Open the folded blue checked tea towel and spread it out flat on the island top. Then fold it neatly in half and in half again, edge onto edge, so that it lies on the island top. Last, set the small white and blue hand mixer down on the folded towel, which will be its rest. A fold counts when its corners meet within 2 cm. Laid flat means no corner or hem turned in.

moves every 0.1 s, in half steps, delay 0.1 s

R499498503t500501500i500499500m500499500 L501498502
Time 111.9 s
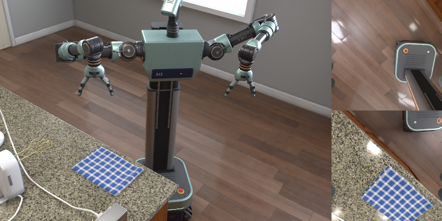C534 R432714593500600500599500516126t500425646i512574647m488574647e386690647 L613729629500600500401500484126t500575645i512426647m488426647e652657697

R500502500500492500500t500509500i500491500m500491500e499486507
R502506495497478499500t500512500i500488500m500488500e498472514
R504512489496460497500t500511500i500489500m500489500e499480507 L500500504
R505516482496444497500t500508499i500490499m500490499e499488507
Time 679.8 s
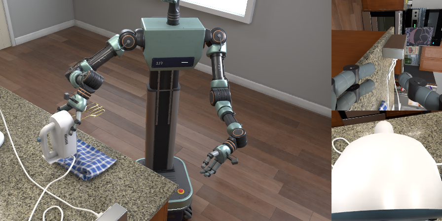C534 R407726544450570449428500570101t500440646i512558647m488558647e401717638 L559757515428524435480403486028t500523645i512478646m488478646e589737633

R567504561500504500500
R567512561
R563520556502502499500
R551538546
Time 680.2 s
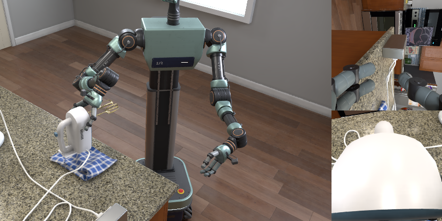C534 R421729556449570450430500572101t500440646i512558647m488558647e409729639 L559757516428524435480403486028t500523645i512478646m488478646e589737633

R533550531500502500500
R519552520
R507538510
R503520507
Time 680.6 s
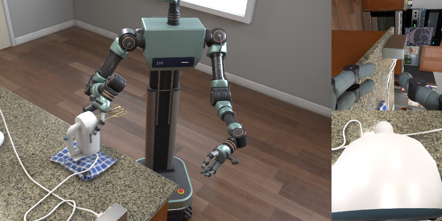C534 R427740562448570451431499573101t500440646i512558647m488558647e421742646 L559757516428524435480403486028t500523645i512478646m488478646e589737633

hold
hold
R504492503
hold
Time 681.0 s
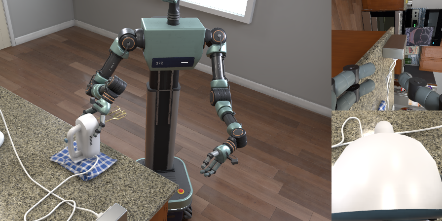C534 R427743562448570451431500573101t500440646i512558647m488558647e423743649 L559757516428524435480403486028t500523645i512478646m488478646e589737633

hold
R502494504
R501496502
hold
hold
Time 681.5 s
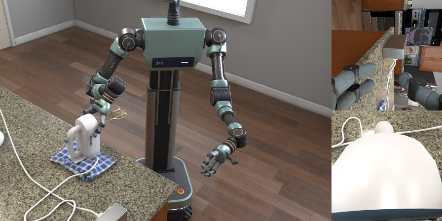C534 R427743561448570451431500572101t500440646i512558647m488558647e423743648 L559757516428524434480403486028t500523645i512478646m488478646e589737633

hold
R503502505
R503512505
R504516505
R504514505
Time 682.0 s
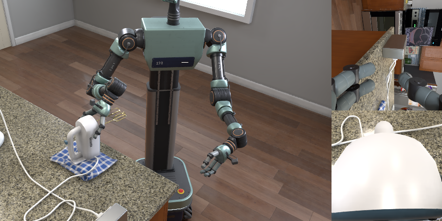C534 R427745562448570451431500573101t500440646i512558647m488558647e423744650 L559757516428524435480403486028t500523645i512478646m488478646e589737633

R502506504
R502498504
hold
hold
hold
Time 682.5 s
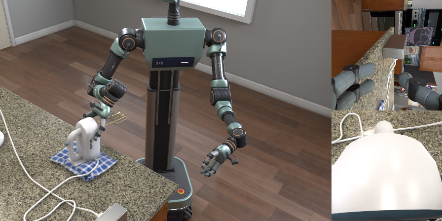C534 R427748561448570451431500573101t500440646i512558647m488558647e424745651 L559757516428524435480403486028t500523645i512478646m488478646e589737633

R502498504
R502504504
R503506505
R503506505
R502506504
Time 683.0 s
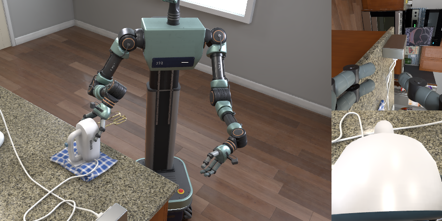C534 R427749562448570451431500572101t500440646i512558647m488558647e425745652 L559757516428524434480403486028t500523645i512478646m488478646e589737633

R502506504
R502504504
R502494504500500500500
hold
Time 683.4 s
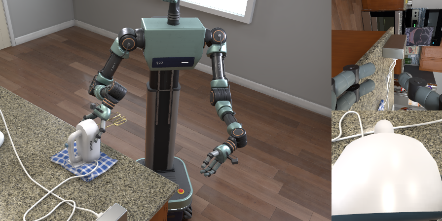C534 R427750562448570451431500572101t500440646i512558647m488558647e425746654 L559757516428524434480403486028t500523645i512478646m488478646e589736633

hold
hold
hold
hold
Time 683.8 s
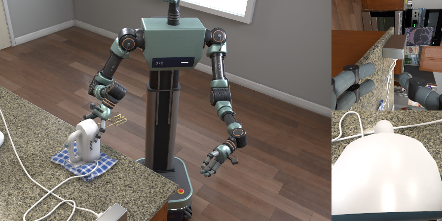C534 R427750562448570451431500573101t500440646i512558647m488558647e425745653 L559757516428524434480403486028t500523645i512478646m488478646e589736633

hold
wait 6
R504498503
hold
hold
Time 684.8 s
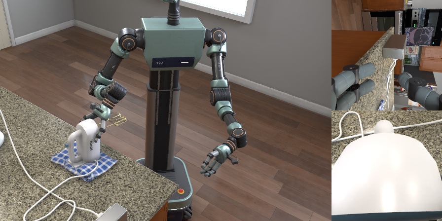C534 R427750562448570451431500573101t500440646i512558647m488558647e425746653 L559757516428524434480403486028t500523645i512478646m488478646e589737633

R501498502
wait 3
R502494504
hold
hold
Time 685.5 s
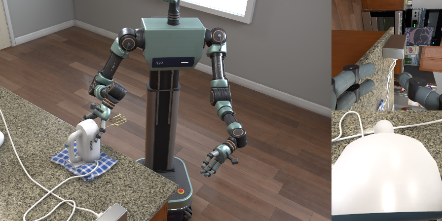C534 R427750562448570451431500573101t500440646i512558647m488558647e425746653 L559757516428524434480403486028t500523645i512478646m488478646e589736633

hold
R502494504
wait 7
R502498504t500523501i500480501m500480501
Rt500509501i500493501m500493501
Rt500499500i500501500m500501500
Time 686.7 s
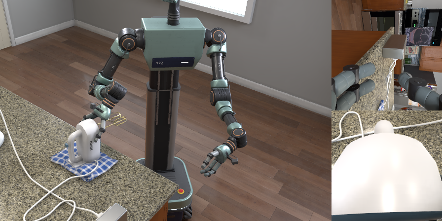C534 R427750562448570451431500573101t500440646i512558647m488558647e425746653 L559757516428524434480403486028t500523645i512478646m488478646e589737633

Rt500498500i500502500m500502500
Rt500497500i500503500m500503500
Rt500496500i500503500m500503500
Rt500490500i500511500m500511500
